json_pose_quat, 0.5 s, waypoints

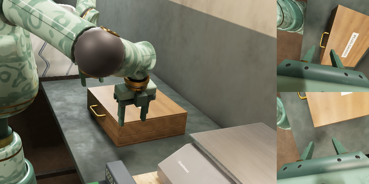R 375 -265 948, 5 20 -98, 100 2 6, 60. L 318 -61 999, 13 0 -99, 99 3 13, 50. Base. Camera -28 -1107 1426, 41 83 -39, 91 -42 7
{"right": {"position": [0.375, -0.265, 0.948], "rotation": [0.049, -0.694, -0.713, -0.089], "gripper": 0.060}, "left": {"position": [0.318, -0.061, 0.999], "rotation": [0.045, 0.696, 0.715, 0.045], "gripper": 0.050}, "base": [0.000, 0.000, 0.000]}

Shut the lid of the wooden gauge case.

{"done": true}
